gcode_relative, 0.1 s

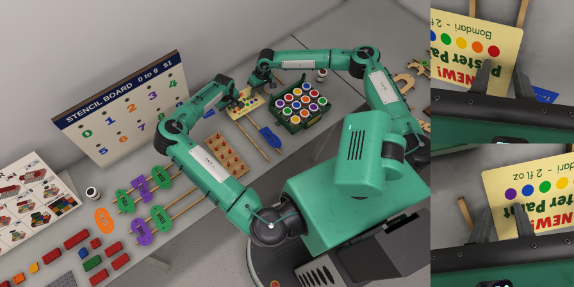R 686 -64 17, -3 19 -98, -17 97 20, 34. L 658 93 31, 3 -11 -99, -17 98 -11, 34. Base. Camera -45 404 1221, 43 -13 -89, -42 -90 -7

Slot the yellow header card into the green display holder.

T1 G91 G1 X-0.2 Y1.3 Z0.0 A0.0 B0.0 C0.0 S33.8
T2 G91 G1 X0.1 Y-1.5 Z-0.2
